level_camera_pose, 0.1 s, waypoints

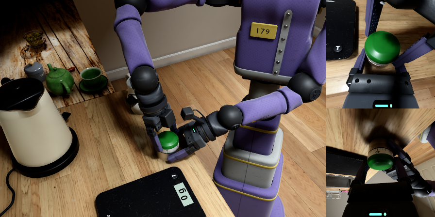R -31 575 529, 22 96 -16, 57 0 82, 61. L -24 614 529, -89 42 -17, -18 0 98, 61. Camera 632, -5 66 75, 100 7 0
R492644382522596484557500582061 L494653382411542483482500598061

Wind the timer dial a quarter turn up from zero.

R492644382523596484557500582068 L494653382411543483482500598068
